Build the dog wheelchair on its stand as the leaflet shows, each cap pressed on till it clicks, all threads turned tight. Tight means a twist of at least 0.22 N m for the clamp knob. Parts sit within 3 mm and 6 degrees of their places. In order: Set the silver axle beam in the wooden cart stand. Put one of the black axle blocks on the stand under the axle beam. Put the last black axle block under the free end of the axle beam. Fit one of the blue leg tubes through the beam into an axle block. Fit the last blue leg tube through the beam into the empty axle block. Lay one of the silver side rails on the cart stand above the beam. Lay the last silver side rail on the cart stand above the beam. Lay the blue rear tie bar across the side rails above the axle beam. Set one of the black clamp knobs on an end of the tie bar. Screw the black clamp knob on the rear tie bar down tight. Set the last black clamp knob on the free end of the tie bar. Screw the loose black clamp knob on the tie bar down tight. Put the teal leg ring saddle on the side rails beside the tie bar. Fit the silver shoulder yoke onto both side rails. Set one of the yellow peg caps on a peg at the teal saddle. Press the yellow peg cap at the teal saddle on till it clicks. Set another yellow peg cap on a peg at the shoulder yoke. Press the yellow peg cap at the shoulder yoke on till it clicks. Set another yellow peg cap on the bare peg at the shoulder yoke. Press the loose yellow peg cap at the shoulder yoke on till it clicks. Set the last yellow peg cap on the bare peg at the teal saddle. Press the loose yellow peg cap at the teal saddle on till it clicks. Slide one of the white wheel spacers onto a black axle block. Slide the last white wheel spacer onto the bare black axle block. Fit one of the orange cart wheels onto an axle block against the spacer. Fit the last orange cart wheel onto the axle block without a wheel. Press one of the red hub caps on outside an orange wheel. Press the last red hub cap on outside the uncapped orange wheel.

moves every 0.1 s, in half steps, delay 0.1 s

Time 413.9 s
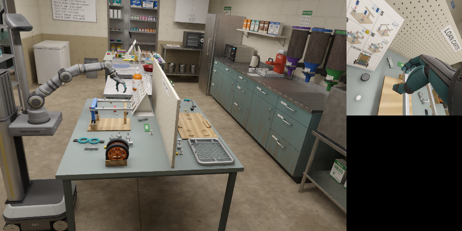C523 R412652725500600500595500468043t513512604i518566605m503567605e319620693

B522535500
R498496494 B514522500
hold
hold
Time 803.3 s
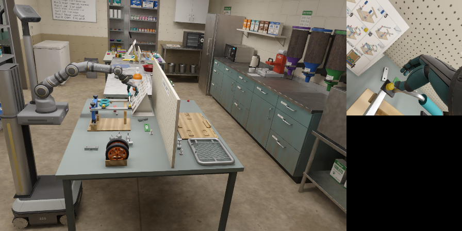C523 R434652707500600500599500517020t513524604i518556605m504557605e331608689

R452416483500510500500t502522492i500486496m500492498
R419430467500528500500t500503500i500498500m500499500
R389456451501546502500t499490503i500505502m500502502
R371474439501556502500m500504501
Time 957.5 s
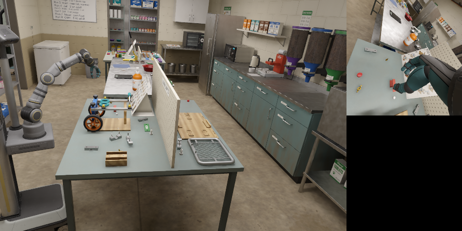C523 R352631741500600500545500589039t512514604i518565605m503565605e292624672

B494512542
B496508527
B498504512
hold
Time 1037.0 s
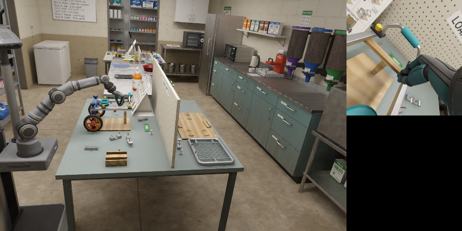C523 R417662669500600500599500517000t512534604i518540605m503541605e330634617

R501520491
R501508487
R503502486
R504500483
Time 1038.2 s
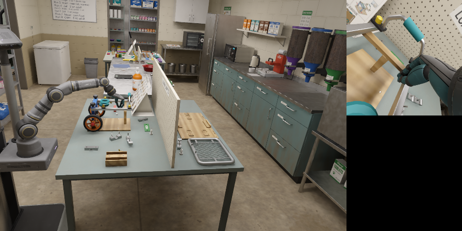C523 R417666666500600500599500517000t512534604i518541605m504540605e328631615

R502498490
Rm500501500
hold
hold
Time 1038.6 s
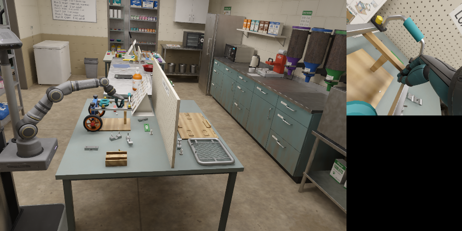C523 R417666666500600500599500517000t512534604i518541605m504540605e328631615

hold
R502500499
R502500504
R501500508t501504499
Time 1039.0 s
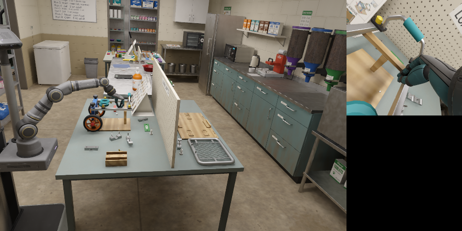C523 R417666666500600500599500516000t512534604i518541605m504540605e328631615

R500498511i500500499
hold
Rm500499500
hold
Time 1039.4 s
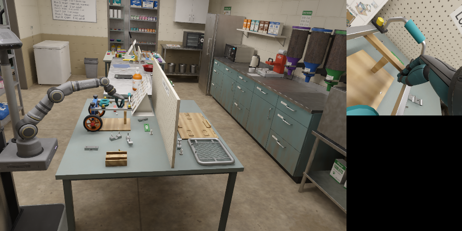C523 R417666668500600500599500516000t512534605i518540605m504541605e328632616

hold
Rt500503499i500501500
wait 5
R499496498
R499478498
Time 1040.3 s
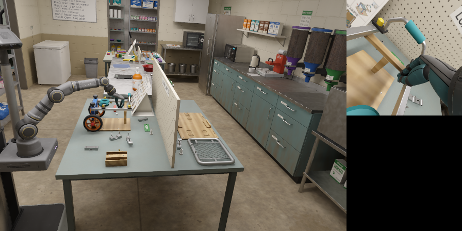C523 R417666668500600500599500516000t512534605i518540605m504541605e328632616

R499454498
R495436493
R484424487
R458418478500502500500
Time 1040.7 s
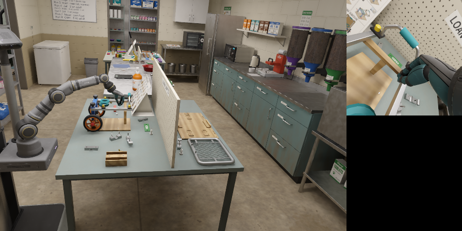C523 R416657667500600500599500516000t512534605i518540605m504541605e330634617

R430414473500506500500
R401418476500516500500
R382426486500526500500
R373434496500534500500
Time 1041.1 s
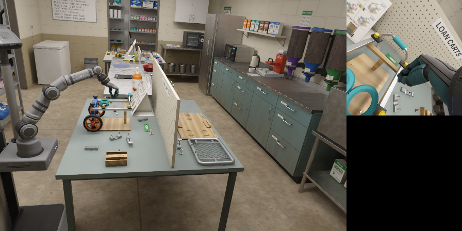C523 R402644664500600500600500509000t512534605i518540605m504541605e319625612

R371438502500536500500
R376442504500534500500
R389448503500530500500
R412460502498524501500
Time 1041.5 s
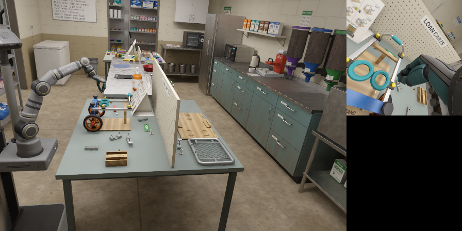C523 R382634665501600500600499490000t512534605i518540605m504541605e308619610

R437472500499518503500
R465484499
R484492498
R496496500500502500500
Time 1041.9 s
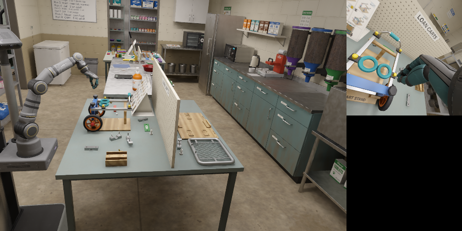C523 R374631665500600500598500483000t512534605i518540605m504541605e306619610

hold
hold
hold
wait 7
Rt500493501i502511503m499510502
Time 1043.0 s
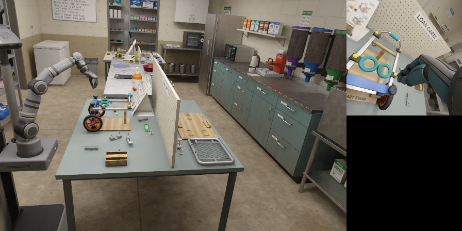C523 R373630665500600500598500482000t512534605i518540605m504541605e306619610

Rt500472502i502531504m499531504
Rt500458499i501541501m500540502
Rt501463497i500537497m501536498
Ri498523495
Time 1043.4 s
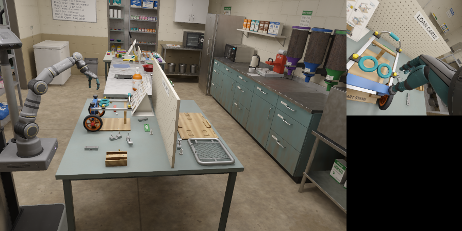C523 R373630665500600500598500482069t512497605i520579607m503579608e306619610

Rt501491498m500510497
hold
hold
Rt500501500
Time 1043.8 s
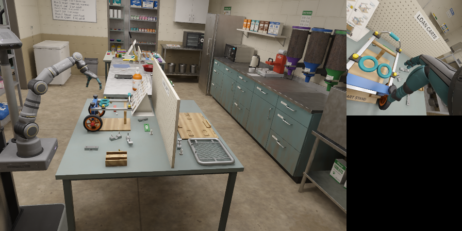C523 R373630665500600500598500482080t513489603i518589604m503589605e306619610

hold
hold
hold
hold
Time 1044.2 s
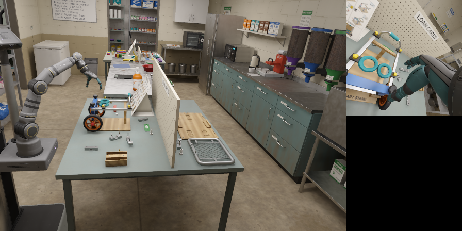C523 R373630665500600500598500482080t512490603i518590604m503589605e306619610

hold
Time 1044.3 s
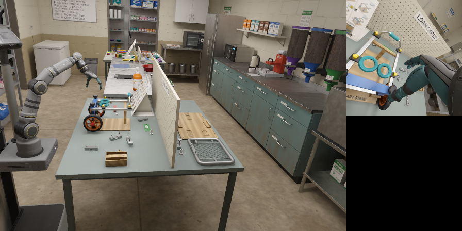C523 R373630665500600500598500482080t512490603i518590604m503589605e306619610

hold
hold
hold
hold
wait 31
done
